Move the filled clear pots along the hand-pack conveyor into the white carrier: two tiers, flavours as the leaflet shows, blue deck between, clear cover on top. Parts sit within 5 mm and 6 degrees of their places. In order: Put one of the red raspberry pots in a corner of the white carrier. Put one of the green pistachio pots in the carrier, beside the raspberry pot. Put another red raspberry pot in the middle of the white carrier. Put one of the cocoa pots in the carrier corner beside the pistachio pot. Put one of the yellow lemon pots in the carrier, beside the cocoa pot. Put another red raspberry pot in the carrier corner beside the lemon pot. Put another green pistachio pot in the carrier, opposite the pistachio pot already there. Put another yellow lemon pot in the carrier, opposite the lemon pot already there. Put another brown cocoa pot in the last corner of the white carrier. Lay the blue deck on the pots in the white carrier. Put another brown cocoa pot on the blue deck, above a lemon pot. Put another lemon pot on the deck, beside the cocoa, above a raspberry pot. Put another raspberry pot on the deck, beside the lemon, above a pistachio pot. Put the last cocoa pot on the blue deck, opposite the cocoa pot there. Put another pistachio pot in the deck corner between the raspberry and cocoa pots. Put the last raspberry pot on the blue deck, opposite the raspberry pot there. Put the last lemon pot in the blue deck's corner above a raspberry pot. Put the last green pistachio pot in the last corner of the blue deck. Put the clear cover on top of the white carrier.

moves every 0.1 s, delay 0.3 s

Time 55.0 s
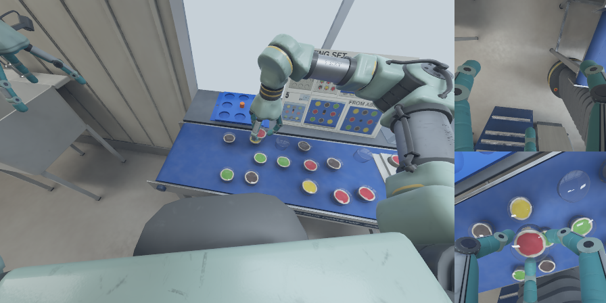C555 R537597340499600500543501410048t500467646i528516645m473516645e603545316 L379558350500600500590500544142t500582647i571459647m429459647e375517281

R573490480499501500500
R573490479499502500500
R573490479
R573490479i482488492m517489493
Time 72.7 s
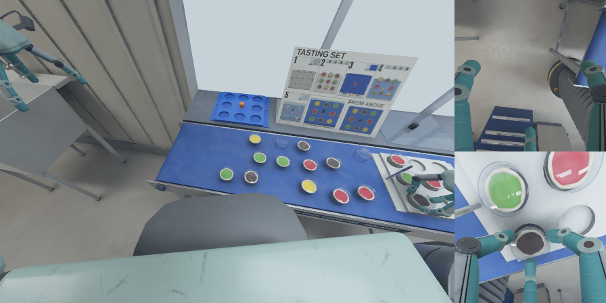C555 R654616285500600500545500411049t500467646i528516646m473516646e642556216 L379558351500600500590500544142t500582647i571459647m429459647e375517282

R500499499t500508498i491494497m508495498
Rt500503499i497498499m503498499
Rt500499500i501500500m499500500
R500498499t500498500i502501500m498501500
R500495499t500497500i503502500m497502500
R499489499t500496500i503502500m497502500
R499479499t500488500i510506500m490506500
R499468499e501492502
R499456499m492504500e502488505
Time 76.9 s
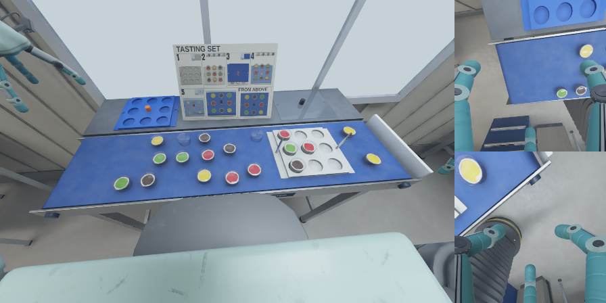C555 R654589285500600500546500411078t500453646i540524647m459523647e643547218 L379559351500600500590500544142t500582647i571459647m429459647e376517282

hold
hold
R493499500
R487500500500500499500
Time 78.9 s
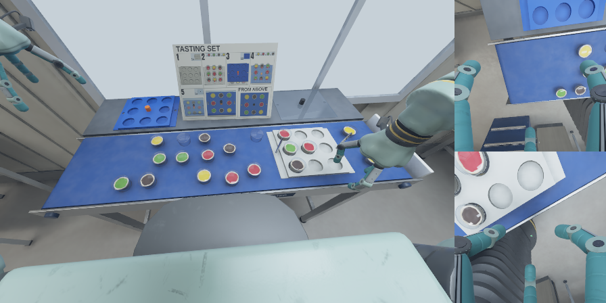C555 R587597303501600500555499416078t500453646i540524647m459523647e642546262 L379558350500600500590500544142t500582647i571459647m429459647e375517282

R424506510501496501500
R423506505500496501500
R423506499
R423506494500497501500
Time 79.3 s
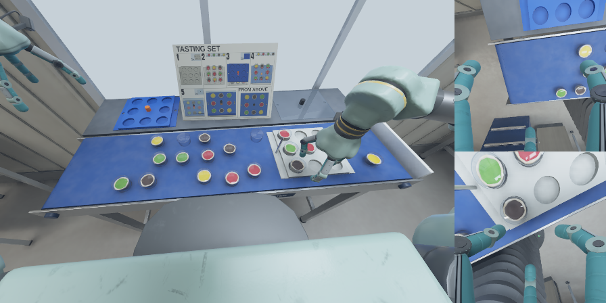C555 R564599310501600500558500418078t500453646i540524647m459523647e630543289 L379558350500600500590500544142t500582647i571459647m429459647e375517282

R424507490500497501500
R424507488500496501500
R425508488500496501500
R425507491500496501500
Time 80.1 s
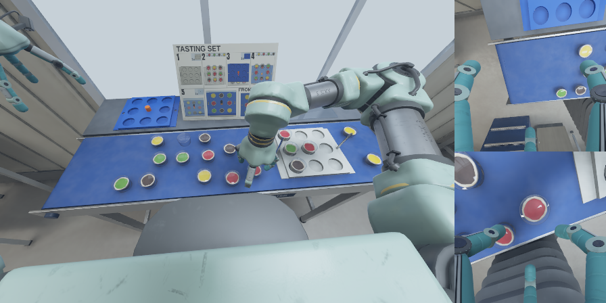C555 R515604308501600500564499423078t500453646i540524647m459523647e582548327 L379558350500600500590500544142t500582647i571459647m429459647e375517281

R434509506500498501500
R444511505
R462513503
R478513501
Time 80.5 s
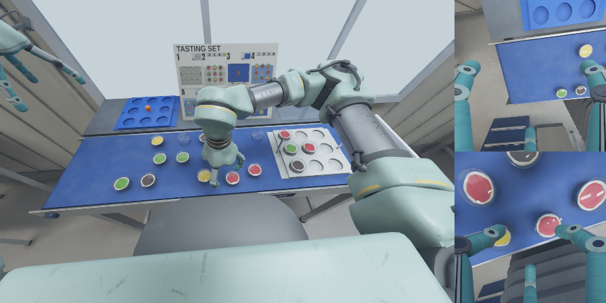C555 R492607310501600499567499425078t500453646i540524647m459523647e559549331 L379558350500600500590500544142t500582647i571459647m429459647e375517281

R490509500
hold
hold
hold
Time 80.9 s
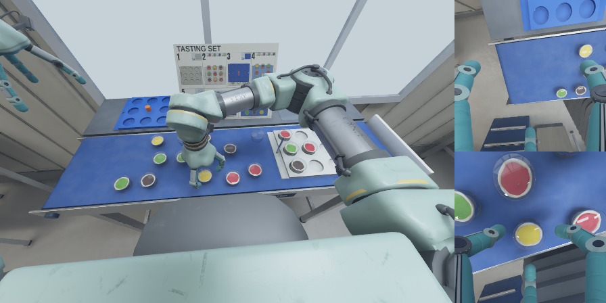C555 R482611311501600500567499426078t500453646i540524647m459523647e549552331 L379558350500600500590500544142t500582647i571459647m429459647e375517281

hold
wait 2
R503499499
hold
hold
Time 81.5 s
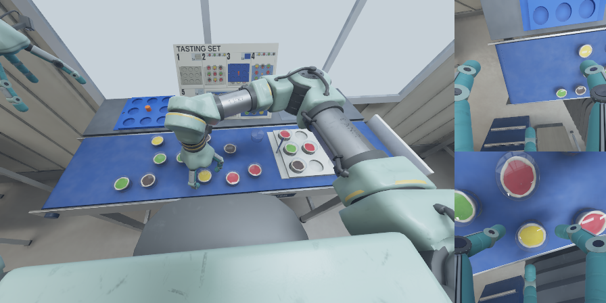C555 R482612311500600500567500426078t500453646i540524647m459523647e549552331 L379558350500600500590500544142t500582647i571459647m429459647e375517281

hold
hold
R503505499t500504501i496498500m504498500
R503512500t500512501i490494500m510494500
R503516500i490494500m510494500
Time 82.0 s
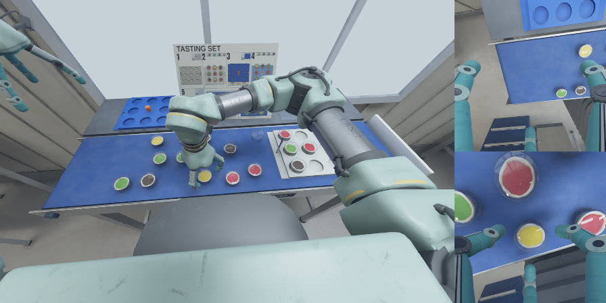C555 R482612311500600500567500426078t500453646i540524647m459523647e549552331 L379558350500600500590500544142t500582647i571459647m429459647e375517281

R502515499t500505500i496497500m504498500
R502510499t500508498i489494497m511494497
Rt500504500i497498500m504498500
Rt500509498i491494497m510494497
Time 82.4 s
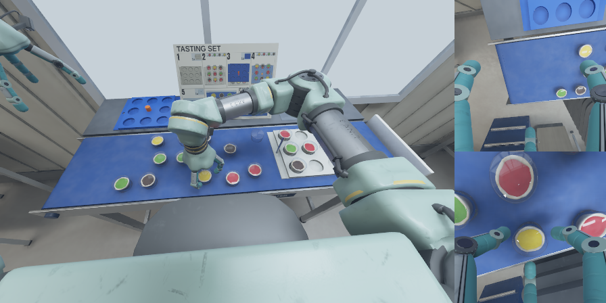C555 R483616311500600500567499426057t500464647i532519647m468518647e550555331 L379558350500600500590500544142t500582647i571459647m429459647e375517281

R501500499t500515495i484490493m517490493
Rt500518493i479488490m521487490
R501499499t500514495i484490494m516490494
R501494499t500512496i486492495m514492495
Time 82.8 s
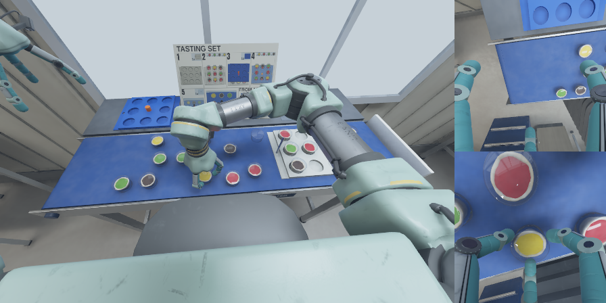C555 R483618311500600500567500426049t500467646i528516646m472516646e550556331 L379558350500600500590500544142t500582647i571459647m429459647e375517281

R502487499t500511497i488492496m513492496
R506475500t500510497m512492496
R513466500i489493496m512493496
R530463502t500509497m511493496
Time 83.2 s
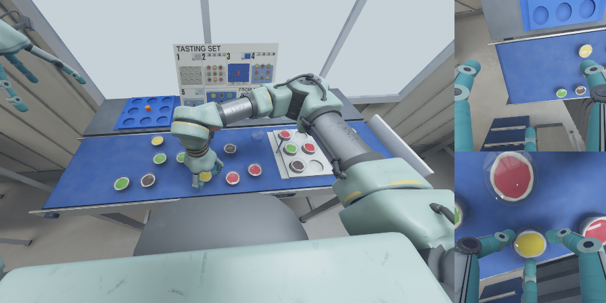C555 R483617311500600500567500426048t500468646i528516646m472516646e550555331 L379558350500600500590500544142t500582647i571459647m429459647e375517281

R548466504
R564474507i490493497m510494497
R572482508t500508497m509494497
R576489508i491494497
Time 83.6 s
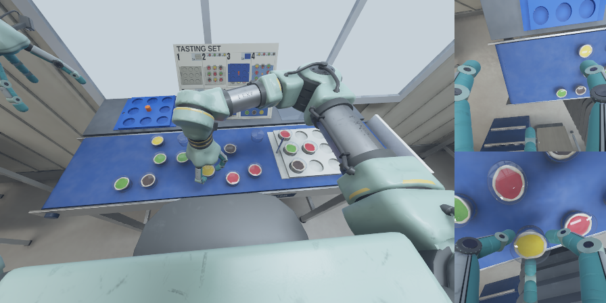C555 R492605312500600500567500426048t500468646i527516646m473516646e558548331 L379558350500600500590500544142t500582647i571459647m429459647e376517281

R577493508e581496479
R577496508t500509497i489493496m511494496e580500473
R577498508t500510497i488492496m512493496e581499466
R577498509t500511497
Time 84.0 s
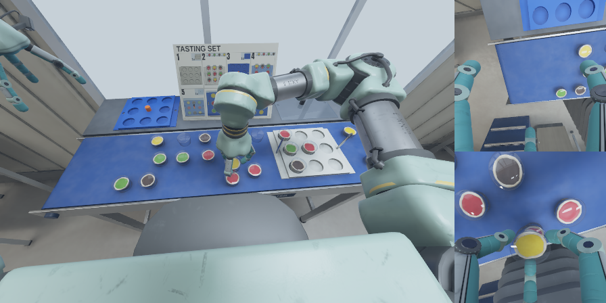C555 R512602315500600500567500426048t500468646i528516646m473516646e581544327 L379558350500600500590500544142t500582647i571459647m429459647e375517281

R577499508
R577499508
R577499507t500510497
R578500506
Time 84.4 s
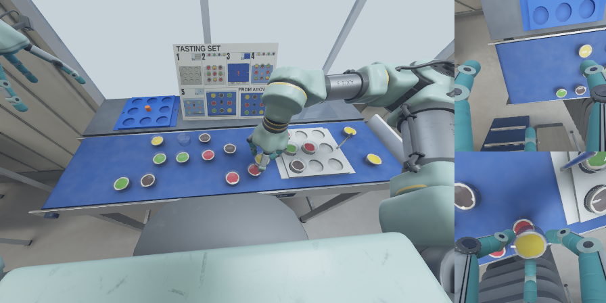C555 R537602317500600500567500426048t500468646i528516646m473516646e607543314 L379558350500600500590500544142t500582647i571459647m429459647e375517281

R578501506
R577504506t500509497i489492496m511494496
R574509505
R562518504
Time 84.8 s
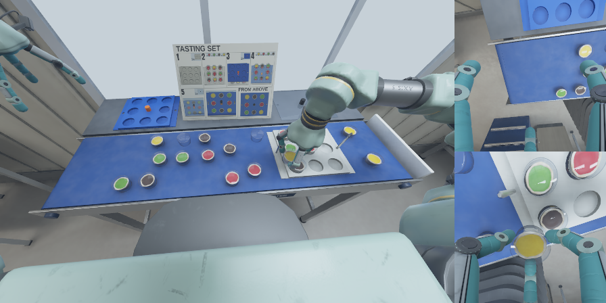C555 R564602320500600500567500426048t500468646i528516646m473516646e627543295 L379558350500600500590500544142t500582647i571459647m429459647e375517281

R549524503
R530525501
R516521500 L500499499
R506513499
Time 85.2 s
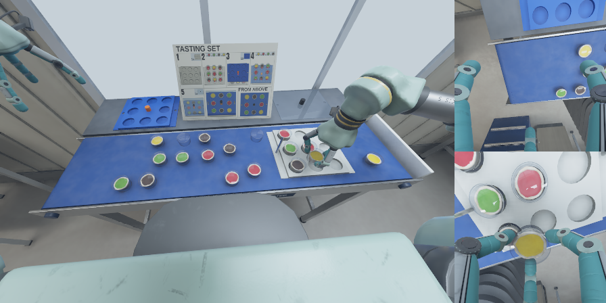C555 R581607321500600500567500426048t500468646i528516646m473516645e637546278 L379558350500600500590500544142t500582647i571459647m429459647e374517282

R501507499
hold
hold
hold
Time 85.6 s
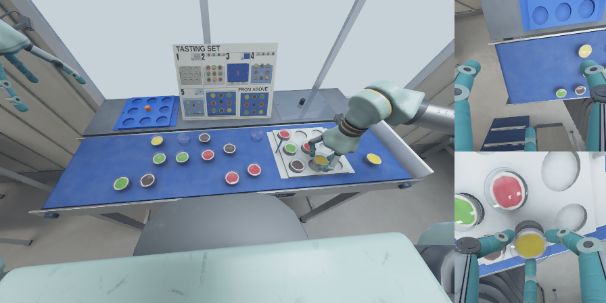C555 R586612321500600500567500426048t500468646i528516646m473516645e638548275 L379558350500600500590500544142t500582647i571459647m429459647e375517282

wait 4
R499498499t500510497i488493496m510493496
hold
hold
R500500499
R500503499
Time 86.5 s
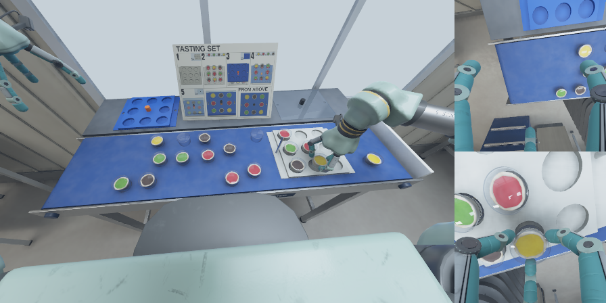C555 R585613321500600500567500426048t500468646i528516646m473516645e638548275 L379558350500600500590500544142t500582647i571459647m429459647e375517282

R500505499
R500506499
R500506499
R500507500
R500506500
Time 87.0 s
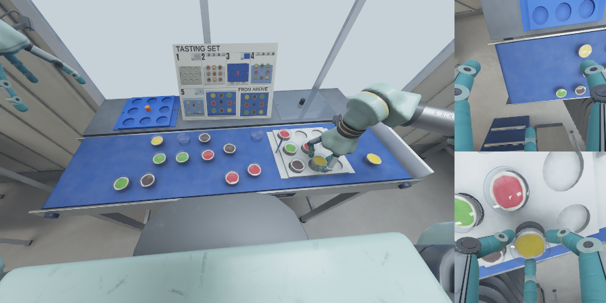C555 R585614321500600500567500426048t500468646i528516646m473516645e638549275 L379558350500600500590500544142t500582647i571459647m429459647e375517282

R500505499
R500503499
hold
R500500499
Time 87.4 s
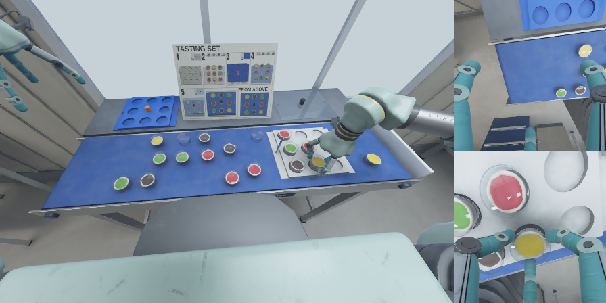C555 R585616321500600500567500426048t500468646i528516646m473516645e638550275 L379558350500600500590500544142t500582647i571459647m429459647e375517282

hold
hold
Rt500507498i492494497m507496498
R500498499t500502500i498499500m502499500
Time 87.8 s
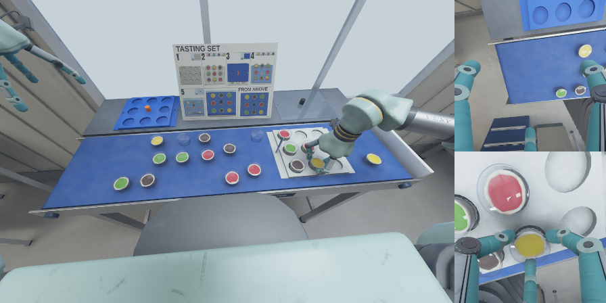C555 R585617321500600500567500426048t500468646i528516646m473516646e638550275 L379558350500600500590500544142t500582647i571459647m429459647e375517282

Rt500499500i501501500m499500500
R500497499t500498500i502501500m498501500
R500493499t500497500i503502500m497502500
R499488498t500495500i505502500m495503500
R493480498t500488500i510506500m490506500
R484474496500499500500m490505500
R468474494500495500500i507504500
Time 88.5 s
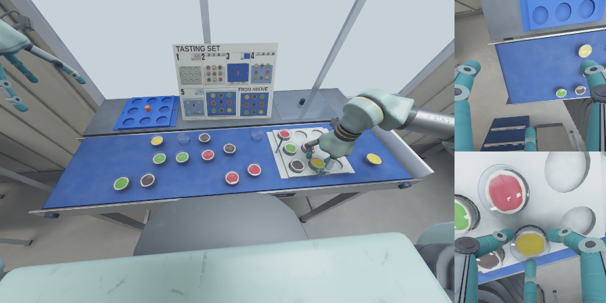C555 R585616321500600500567500426056t500464646i531518646m469518646e638549275 L379558350500600500590500544142t500582647i571459647m429459647e375517282

R452478492500491500500e479487538
R439485490500486500500m498501501
R432492489500482500500
R429496488500479500500
